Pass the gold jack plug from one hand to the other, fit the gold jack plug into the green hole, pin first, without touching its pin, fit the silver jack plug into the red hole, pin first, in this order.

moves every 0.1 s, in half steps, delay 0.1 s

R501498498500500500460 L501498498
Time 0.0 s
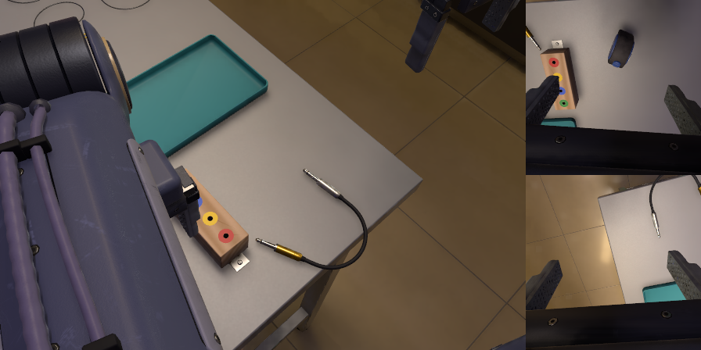C559 R555593350500600500416500446110e615535300 L471606291500600500416500446110e503537220

R495506494500498500460
R484520485500492500460
R469540471500486500460
R455558460500480500460
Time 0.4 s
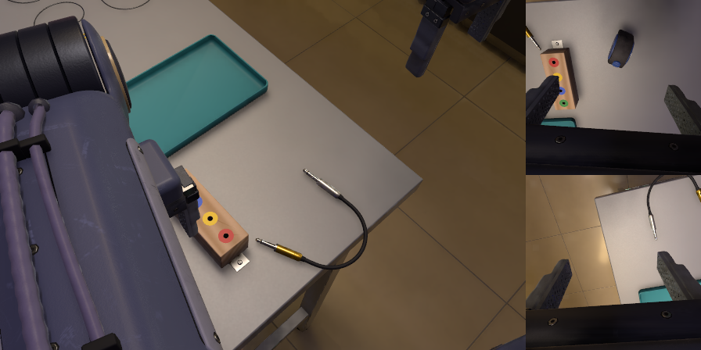C559 R552595348500600500418500442082e614535300 L471606291500600500416500446110e503537221

R446568453500476500461
R439574448500474500500
R439574448502474501500
R441572449500474503500
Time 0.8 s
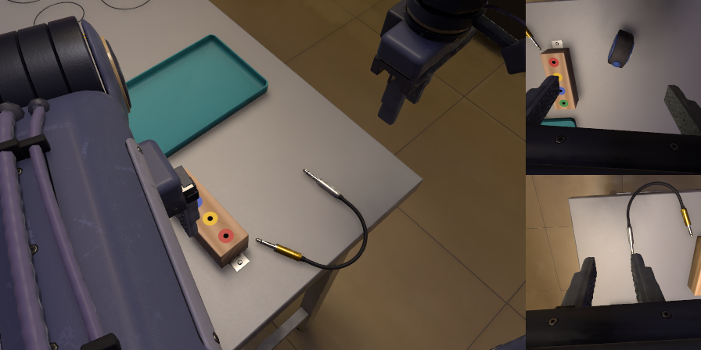C559 R541610338501600500429500429036e608536300 L471606291500600500416500446110e503537221

R442570450499474502500
R442572450500474500500
R444574449500474500500
R442572450500474503500
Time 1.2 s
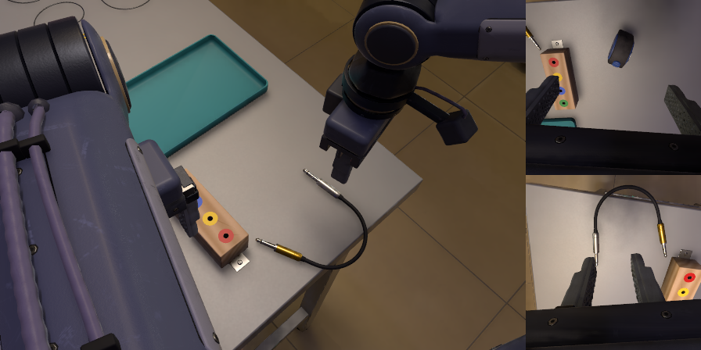C559 R528626328501600500444500417036e597538301 L471606291500600500416500446110e503537221

R441572449500474503500
R442572450500474500500
R452560458500478500500
R463544469500484503500
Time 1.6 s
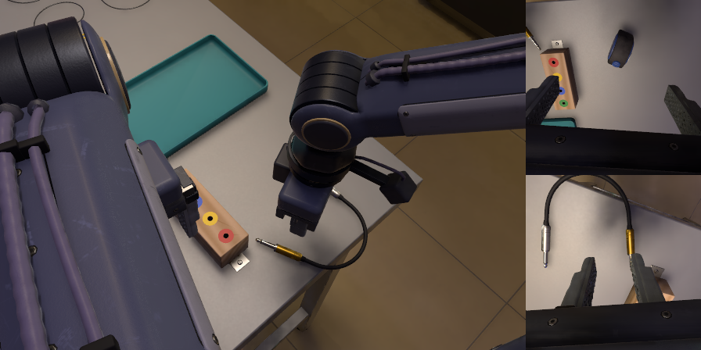C559 R516641318501600500460500408036e584544301 L471606291500600500416500446110e503537220

R479526481500490503500
hold
hold
hold
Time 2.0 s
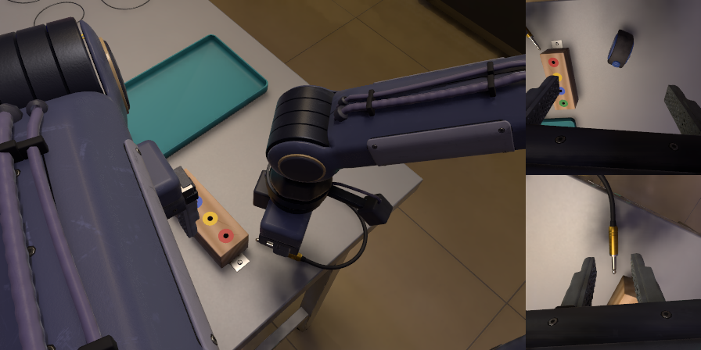C559 R512646315500600500466500406036e578547301 L471606291500600500416500446110e503537220

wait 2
R504498498
R504496498
hold
R503498500
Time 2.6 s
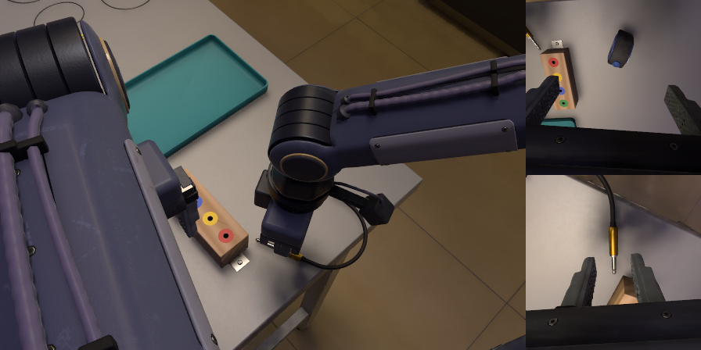C559 R512645315500600500466500406036e578547301 L471606291500600500416500446110e503537220

hold
R503504500
R503518500500504500500
R503534500500508500500
R500552500500510500500
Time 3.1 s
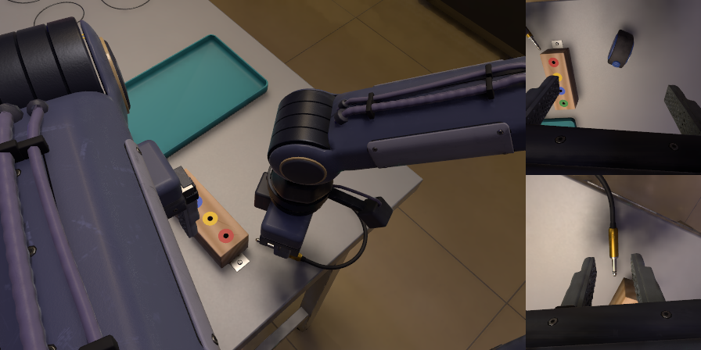C559 R512648315500600500464500407036e578547301 L471606291500600500416500446110e503537220

R500562500500510500500
R500548500
R503528500
hold
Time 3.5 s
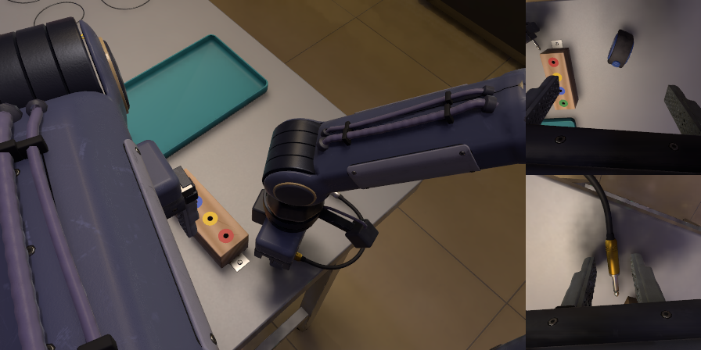C559 R511659315500600500459500409036e572551302 L471606291500600500416500446110e503537220

hold
R503498500500500500464
hold
hold
hold
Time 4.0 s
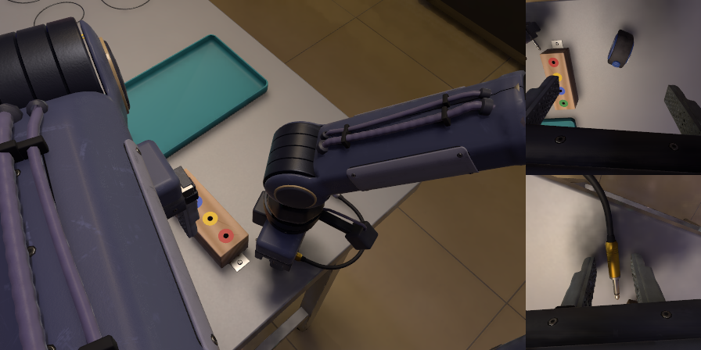C559 R512659315500600500459500409036e572552302 L471606291500600500416500446110e503537220

hold
hold
L503498500500500500460
R501488498 L504498501500498500460
R501472498497502500500 L503500502500494497460
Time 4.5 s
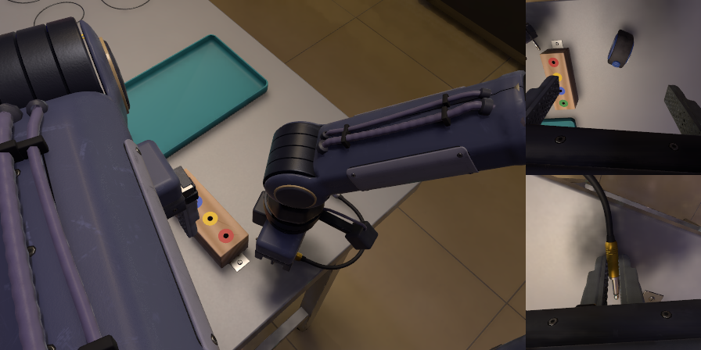C559 R512659315500600500459500409011e572552302 L471606291500600500416500446110e503537220

R500458500490508500500 L503500510499488492500
R498452503483514499500 L502500514499480489500
R495454506477520497500 L501500518498476486460
R494460505471524495500 L501500518498474483460
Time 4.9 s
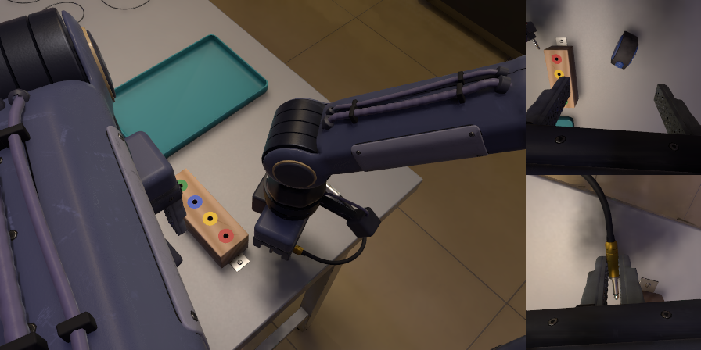C559 R511652315501600494454495411011e575550304 L471606293505600499421504439080e502538223

R492464504469526494500 L501500518498472483468
R493466502469526494500 L502500520498472483500
R493466502470526497500 L502498520499474484500
R494466505470526497500 L502500520498474486500
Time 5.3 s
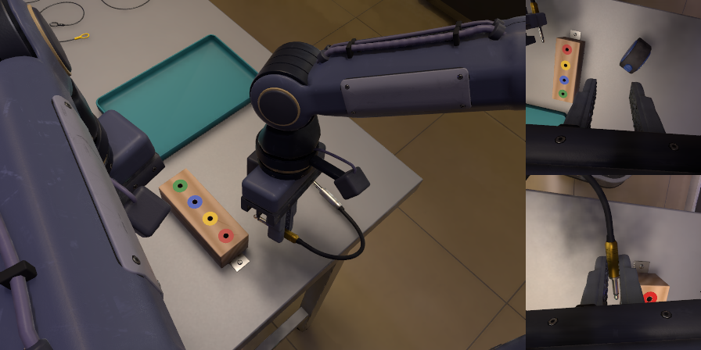C559 R509645316501596473439479423011e576553310 L471606297517598500435511424034e499540229

R494464505470526497500 L502500520497474485500
R492464504471524495500 L501500521498474483500
R489464504469524494500 L500498520498474483500
R491468505468526495500 L501498518498472483500
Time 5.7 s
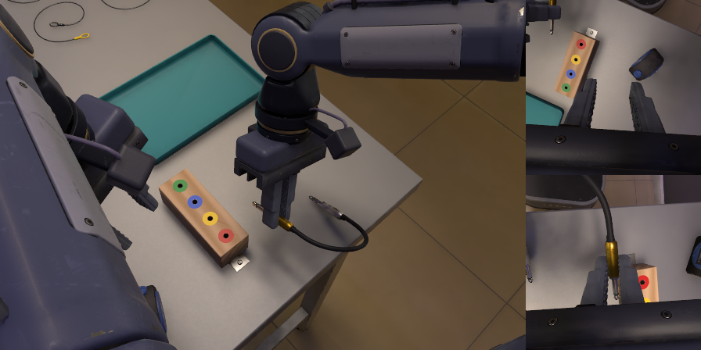C559 R507637317497588453426467442011e577557316 L471607302528596503452516414034e496542234

R488474509470526497500 L502500520498472483500
R487480510470526497500 L501498521499474484500
R486486512468526495500 L501498521498474486500
R486488515468526495500 L501498521497474485500
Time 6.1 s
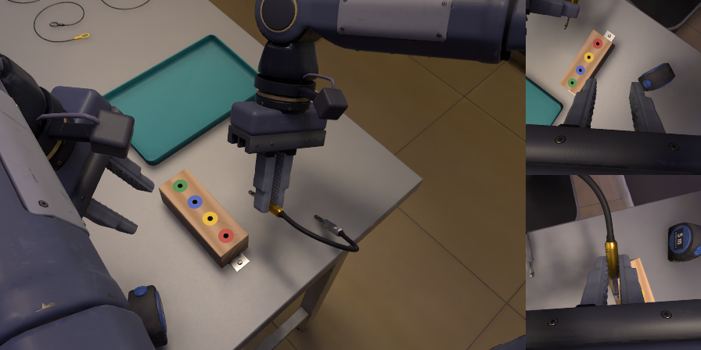C559 R504632319490576436416459465011e577562323 L470607306539592508472520406034e493544238

R483488515471526495500 L501500521498472483500
R483486515471524495500 L498500522499474484500
R483486515470526497500 L498498522499474484500
R482488516470526497500 L500498523498474483500
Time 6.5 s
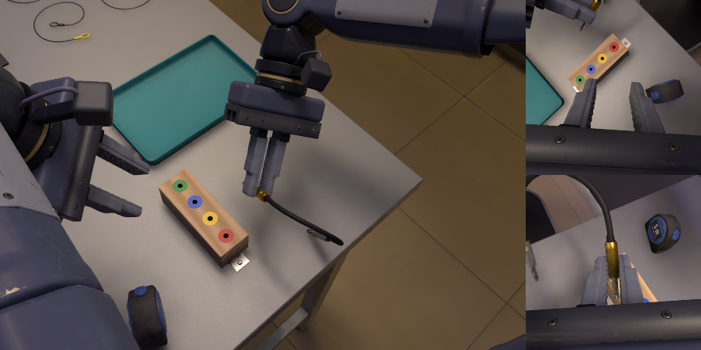C559 R501630322479562424410458490011e577568329 L470607311547587514493520402034e491547240

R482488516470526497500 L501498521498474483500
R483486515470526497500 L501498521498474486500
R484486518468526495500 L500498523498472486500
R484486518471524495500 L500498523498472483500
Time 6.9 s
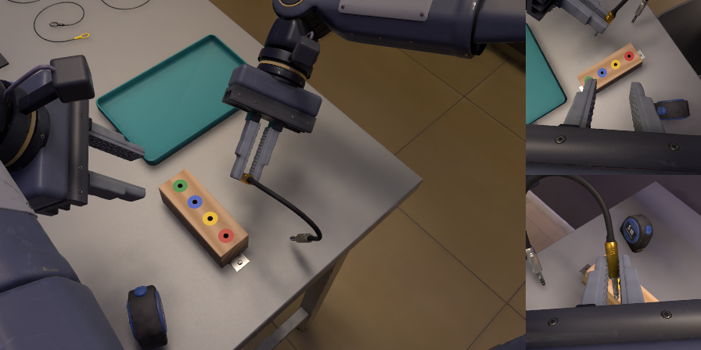C559 R496627326466545417410461517011e578573334 L469607316553582522514518403034e489549242

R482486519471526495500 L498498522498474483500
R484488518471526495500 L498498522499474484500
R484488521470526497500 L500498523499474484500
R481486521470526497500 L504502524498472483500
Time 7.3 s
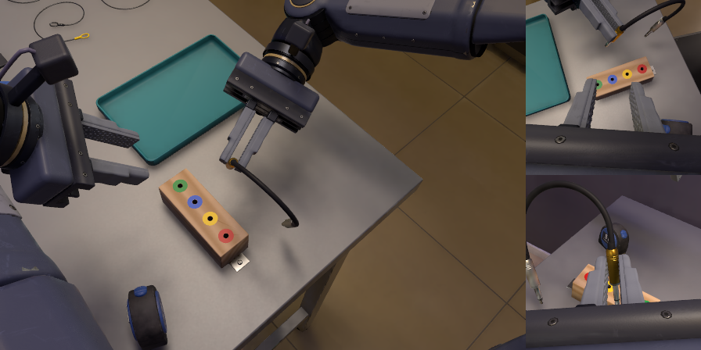C559 R493625330452529417413470540010e581577338 L469606320557576532534514407034e487550243

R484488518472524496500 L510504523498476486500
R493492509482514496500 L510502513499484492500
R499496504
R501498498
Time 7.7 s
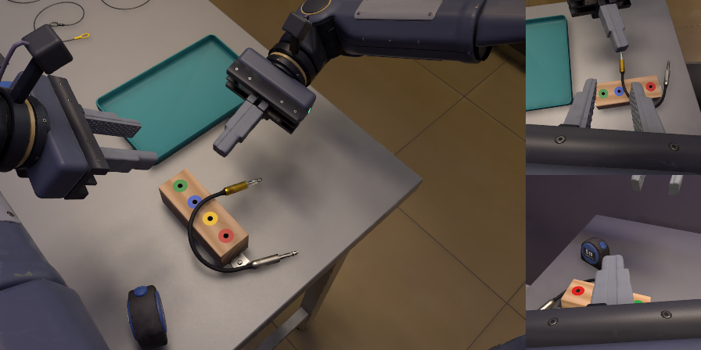C559 R489623334440515421420482557000e583579341 L470607325558571540550508414034e487551243

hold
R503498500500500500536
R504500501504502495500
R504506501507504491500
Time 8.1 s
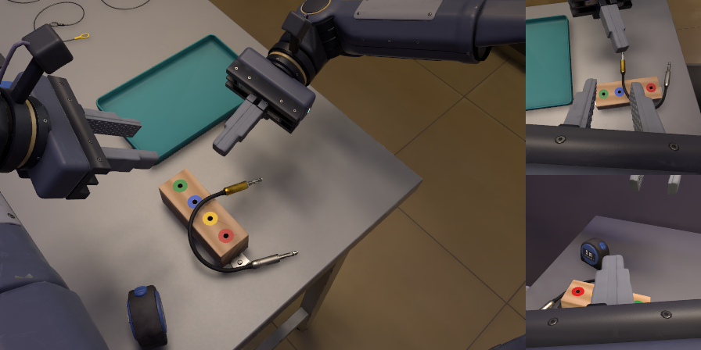C559 R489623334440515421420482557000e583580341 L470607325558571541550508414034e487551243

R506512499512508484500
R507518501516512477500
R510518503519514472500
R510520503521514470500
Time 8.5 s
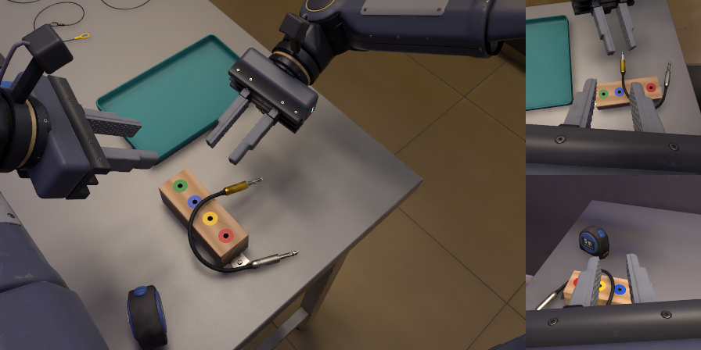C559 R490625334438527426422486560033e584574338 L470607325558571540550508414034e487551243

R512520504521514473500
R512520504521514473500
R512518504519512472500
R510518503519512472500
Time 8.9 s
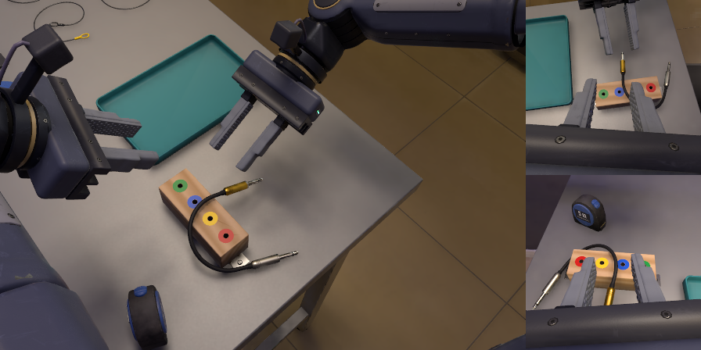C559 R492630335439550438426493567036e585565331 L470607325558571540550508414034e487551243

R513518503519514472500
R515516504522514472500
R515518504522514472500
R514518505519514472500
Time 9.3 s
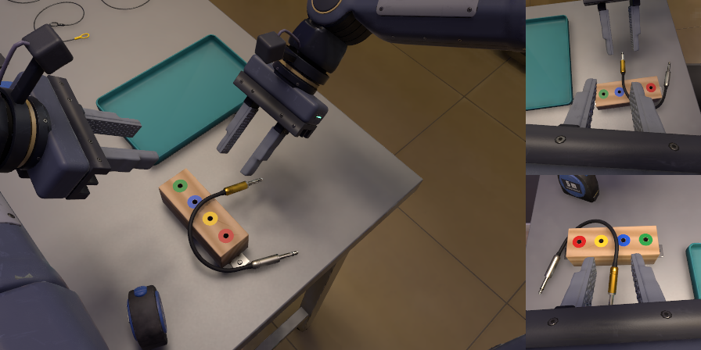C559 R494634336446569452432497573036e583558323 L470607325558571540550508414034e487551243

R514518505519514472500
R515516504519512472500
R515516504519512472500
R516516505519512472500
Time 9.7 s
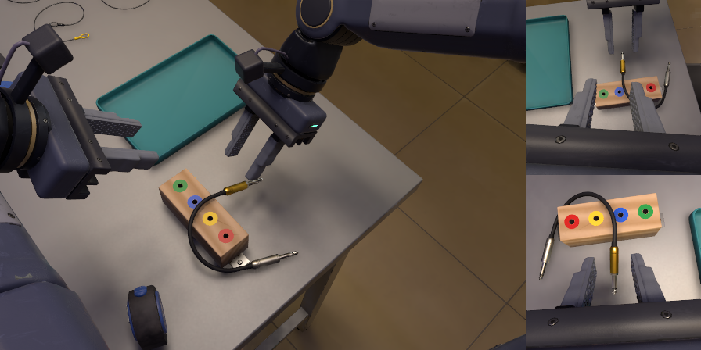C559 R496638337458585467439500579036e578554315 L470607325558571540550508414034e487551243

R514512505517510478500
R510506503512508484500
hold
R503500500502502497500
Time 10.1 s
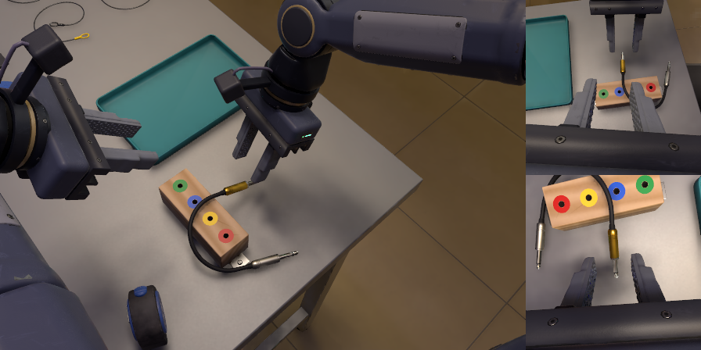C559 R499641338471594480445500583036e573553307 L470607325558571540550508414034e487551243

hold
hold
hold
hold
R500514497499500504500
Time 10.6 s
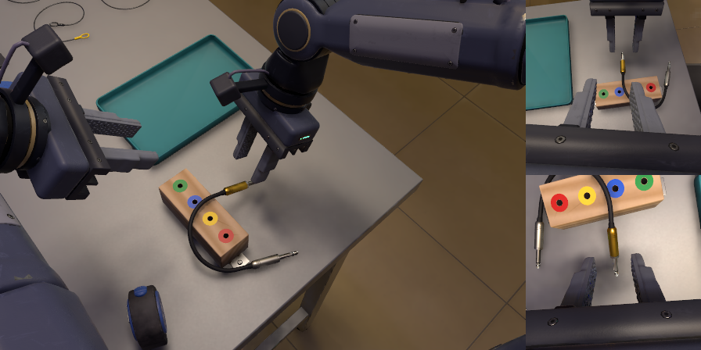C559 R499641338472594481446500584036e573553306 L470607325558571540550508414034e487551243

R495530494498500506500
R489548489496500505500
R484556488495500506500
R489546491
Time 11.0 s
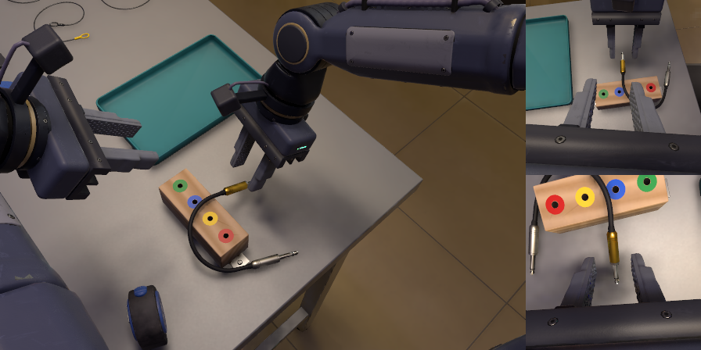C559 R497646337469593480445500584036e571555308 L470607325558571540550508414034e487551243

R495524494
R500508497
R501502498
hold
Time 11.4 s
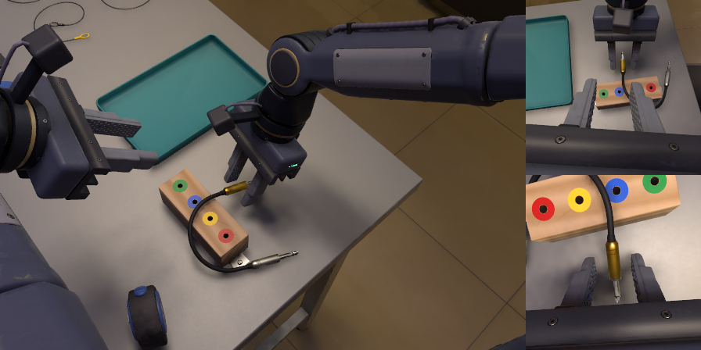C559 R495653336468592479446500584036e569558310 L470607325558571541550508414034e487551243

R503498500500500500464
hold
hold
hold
hold
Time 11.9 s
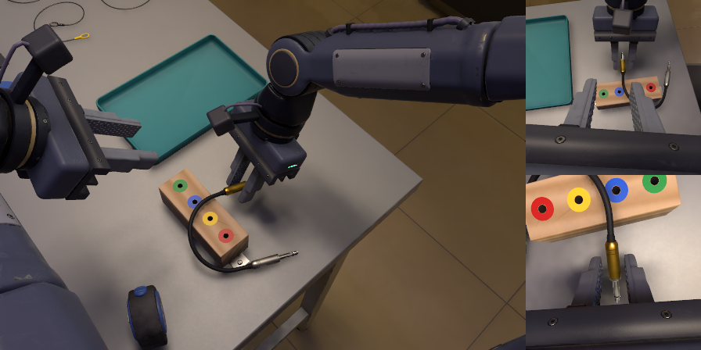C559 R495653336468592479446500584015e569558310 L470607325558571540550508414034e487551243

hold
R501496498
R501482498
R503466500500500503500 L504498501500498500500
R501448498498498506500
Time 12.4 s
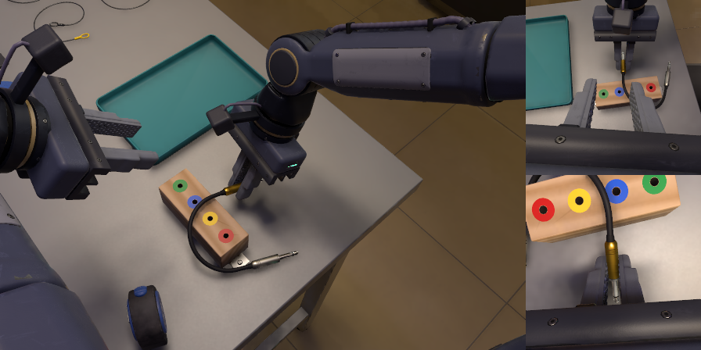C559 R495652336468592479446500584011e569558310 L470607325558570540550508414034e487551243

R498438499493498509500 L506500502500498497500
R493438499486498517500 L508502503500496497500
R491448498482496524500 L506502505500496497500
R491452498478496528500 L508500506500494497500
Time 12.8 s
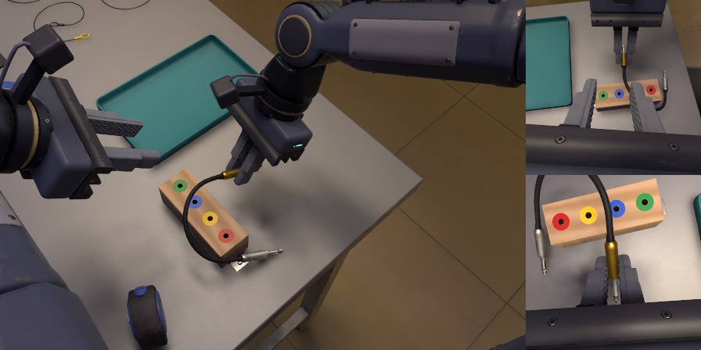C559 R494641336462589474445500583011e575554311 L470608325559570541552507415034e487551243

R491454498477496530500 L509502507500494497500
R491458498477496530500 L511502506500494497500
R490462500475496532500 L512502507500492497500
R489470501475496532500 L511502509499492494500
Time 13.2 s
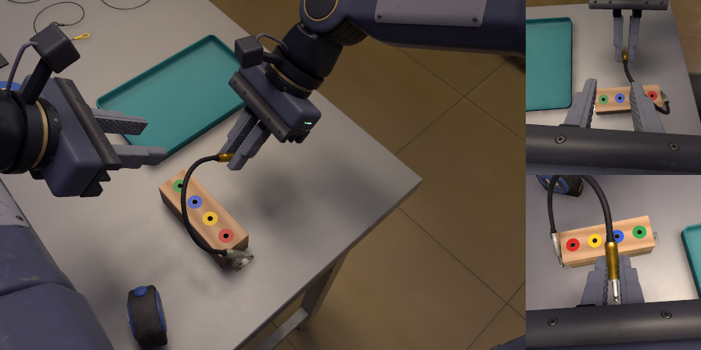C559 R492632336446574460442502581011e582555319 L472608327558569544555506417034e487550243

R489478501477496530500 L512504507499492494500
R489482501477496530500 L509506507499492494500
R489482501477496530500 L509502507501492496500
R490484503477496530500 L509502507501492496500
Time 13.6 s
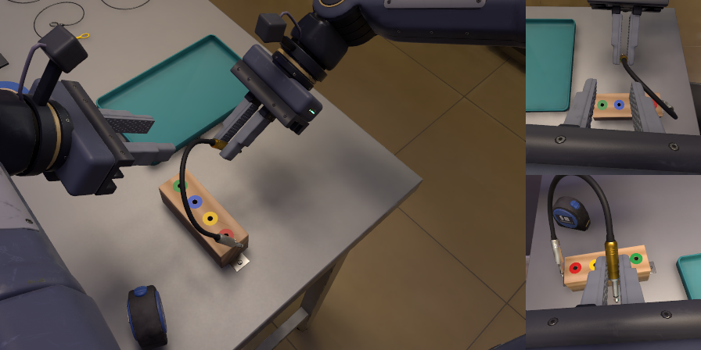C559 R489627336434553448439502579011e586560328 L473609329558567547560503420034e488550242

R489482504477496530500 L511502506500494497500
R490482503477496530500e497548536 L509502505500494497500
R490482503478496531500 L506500505500494497500
R490484503478496531500 L506500502
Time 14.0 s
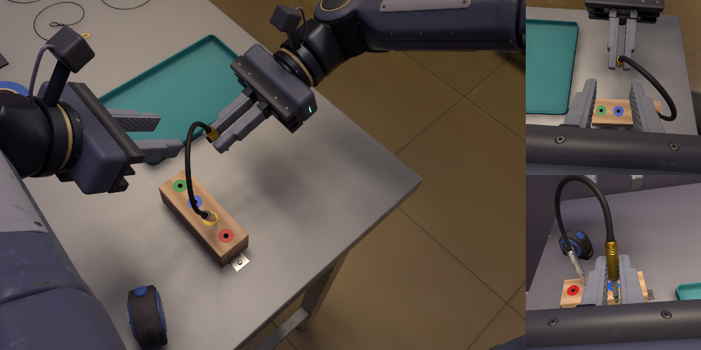C559 R486624337426529439437502577011e588569336 L475610330558565549564501423034e488549242

R492484504478496528500 L506500502500498500500
R495486504482496524500 L504500501500498500500
R498488503488498516500 L503498500
R500494500494498508500
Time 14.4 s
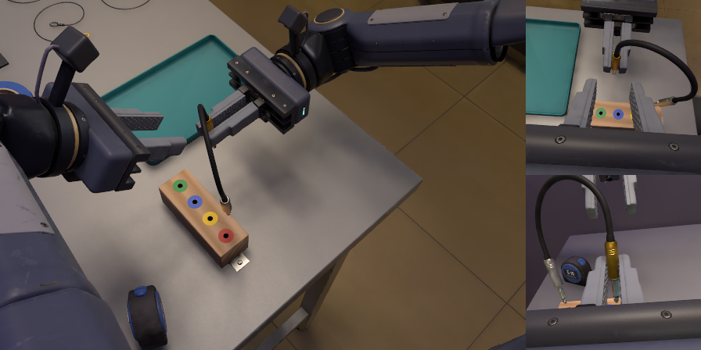C559 R484621338425505434434500575011e587579342 L476610331557565551566501425034e488549242

R501498498498500503500
hold
hold
hold
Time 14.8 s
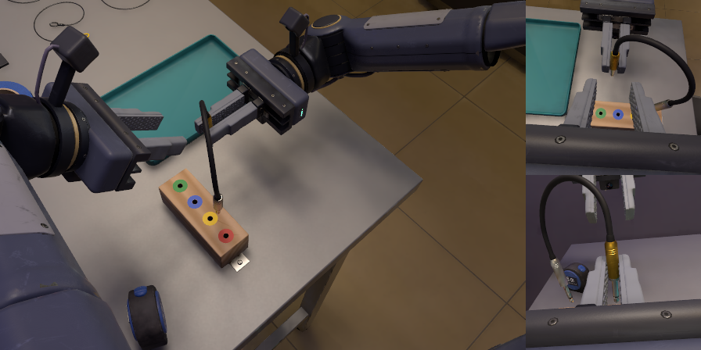C559 R484620338425500434434500575011e587581343 L476610331557565551566501425034e489549242

hold
hold
L504498498
hold
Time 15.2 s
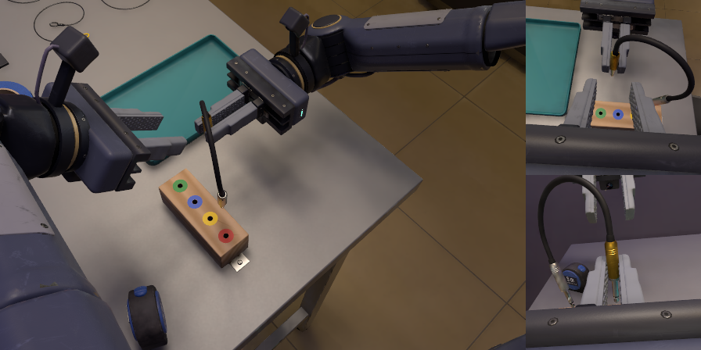C559 R484620338425500434434500575011e587581343 L476610331557565551566501425034e489549242

hold
hold
hold
hold
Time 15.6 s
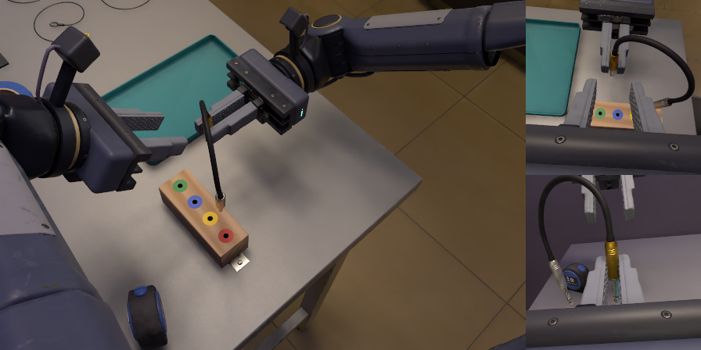C559 R484620338425500434434500575011e587581343 L476610331557565551566501425034e489549242

hold
hold
hold
hold
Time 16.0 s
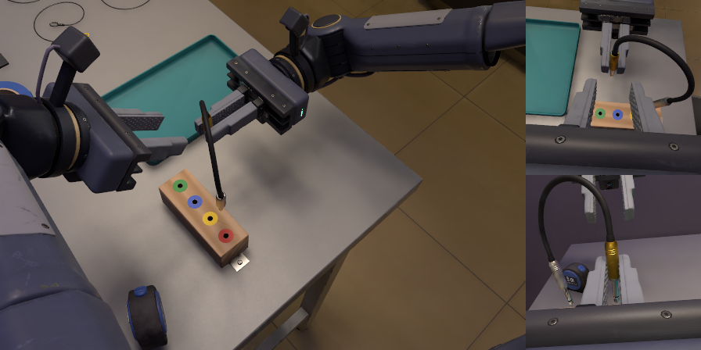C559 R484620338425500434434500575011e587581343 L476610331557565551566501425034e489549242

L503498500
L511502506501504498500
L519506515501508498500
R501498498 L532514527501514498500
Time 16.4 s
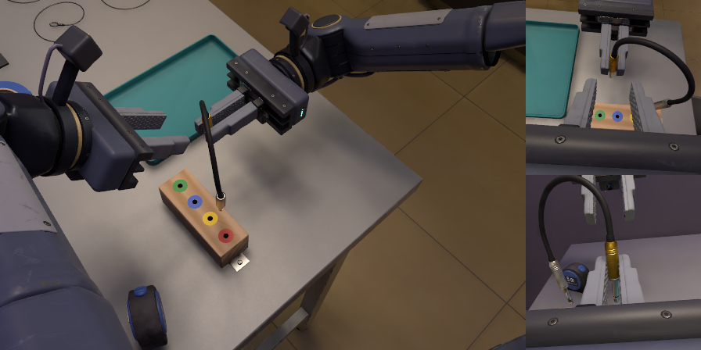C559 R484620338425500434434500575011e587581343 L477611332558564550565500424034e488549242

L541518535501518498500
L543518533501516498500
L538514527501510498500
L525506517
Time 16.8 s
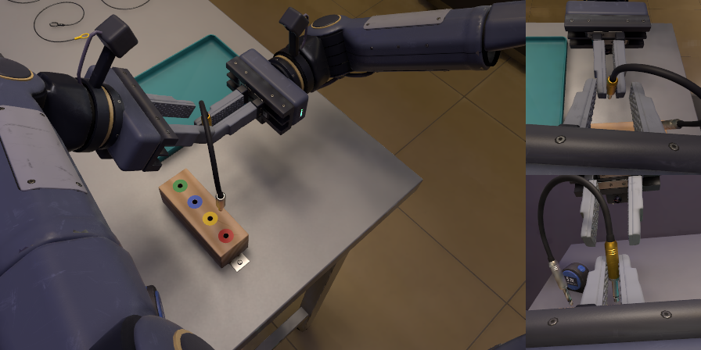C559 R484620338425500434434500575011e587581343 L485615339564563544556500417034e487553249

L517502508
hold
L503500500
hold
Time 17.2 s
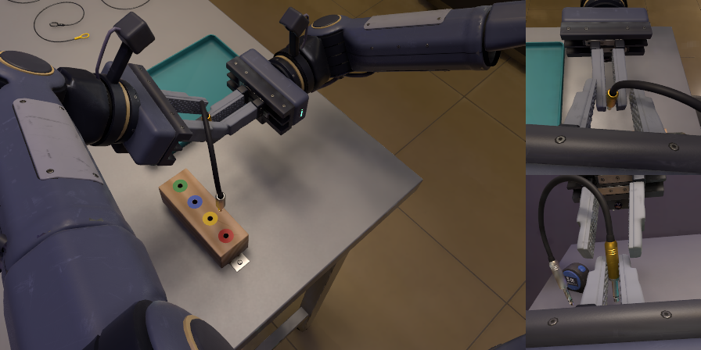C559 R484620338425500434434500575011e587581343 L487615341565563543556500417034e488554251

L501498498500500500466
hold
hold
hold
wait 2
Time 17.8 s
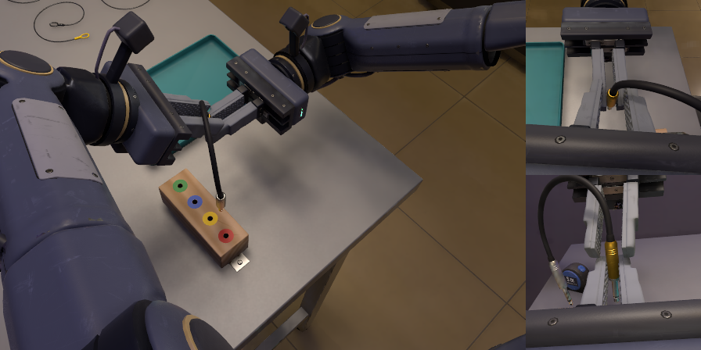C559 R484620338425500434434500575011e587581343 L487615341565563543556500417014e488554251

hold
hold
R501498498500500500523
hold
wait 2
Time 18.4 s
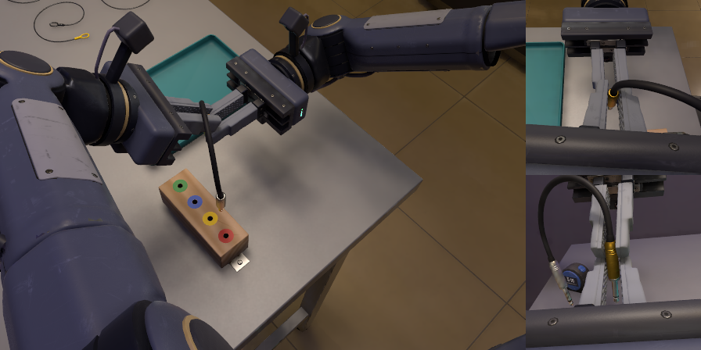C559 R484620338425500434434500575020e587581343 L487615341565563543556500417011e488554251

hold
hold
R508498503
R517498511
R531498522500500500506
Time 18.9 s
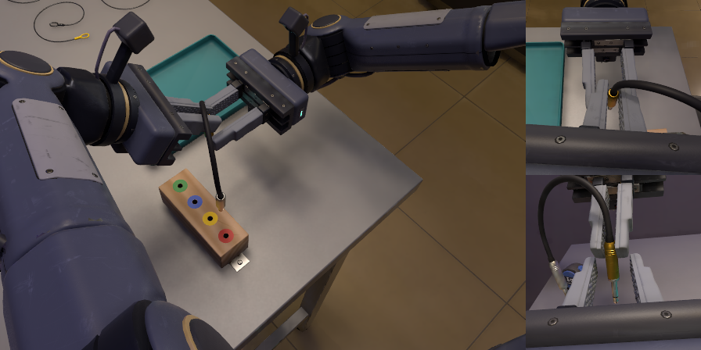C559 R484620338425500434434500575034e587581343 L487615341565563543556500417011e488554251

R541500529501502498500
R540502521506506495500
R530504498513514490500
R518506476517520485500
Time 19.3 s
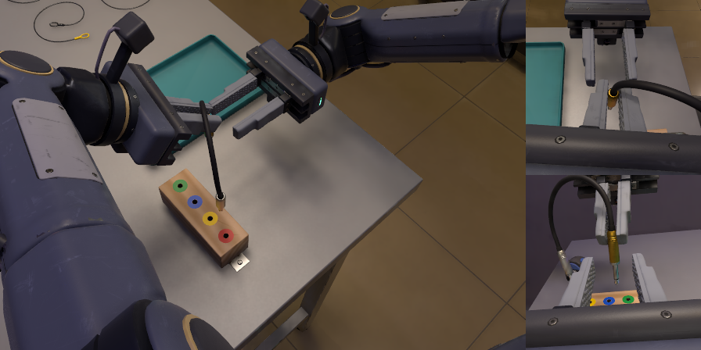C559 R491621344424502435435500576040e592578344 L487615341565563543556500417010e488554251

R511508463519522482500
R509510459520524480500
R509510459520524480500
R511510460520524480500
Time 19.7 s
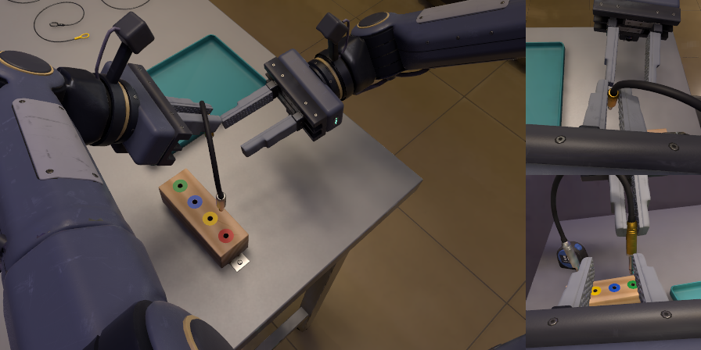C559 R494622337416519449448496585040e599564338 L487615341565563543556500417010e488554251

R511508460520524480500
R511508460520526480500
R512508461520524480500
R512508461519524479500
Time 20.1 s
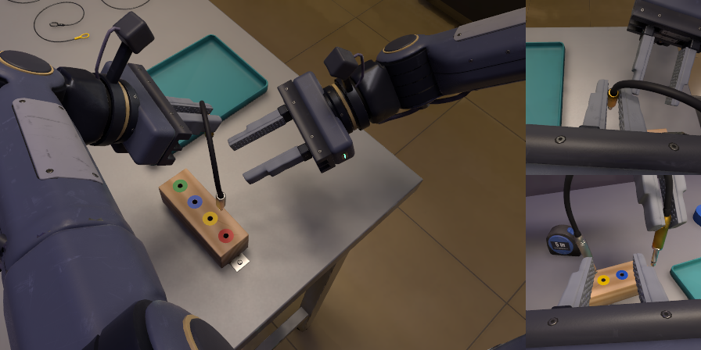C559 R495625329412537469463490592040e604553328 L487615341565563543556500417010e488554251

R512506461519524479500
R511506466518522484500e505472464
R511504473514516488500e501480473
R508504483509510492500e498490486
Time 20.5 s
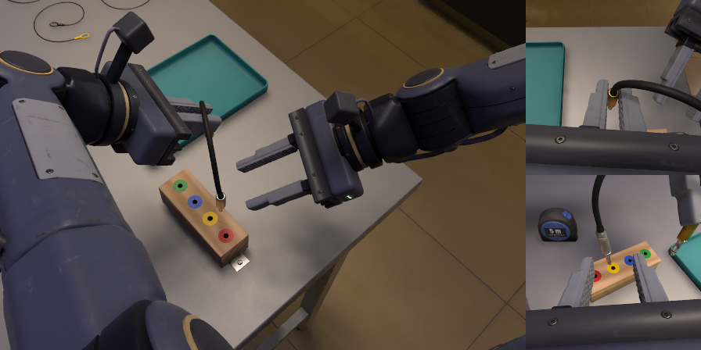C559 R498626322415552490477481595040e607545319 L487615341565563543556500417010e488554251

R505502491504504495500e499498494 L503500500
hold
hold
hold
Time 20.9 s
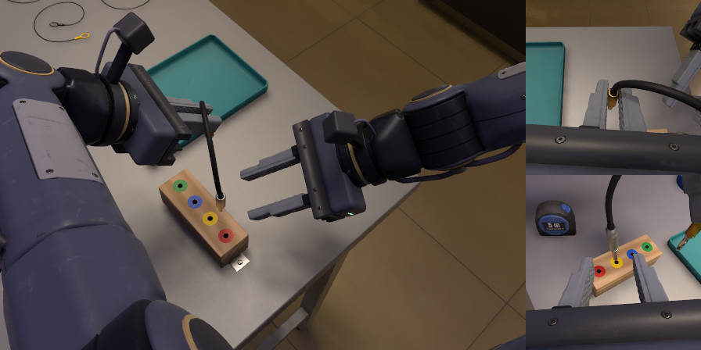C559 R498627320417555495480479596040e607544317 L487616341565563543556500417010e488554251

hold
L501498498
hold
hold
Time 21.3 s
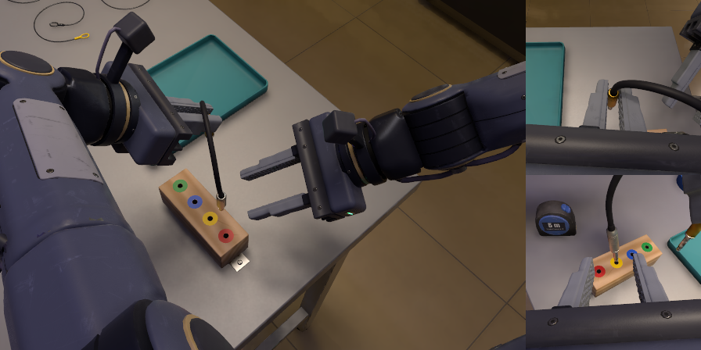C559 R498627320417555495480479596040e607544317 L487616341565563543556500417010e488554251

hold
R490500497
R478500493
R465500490503500500500
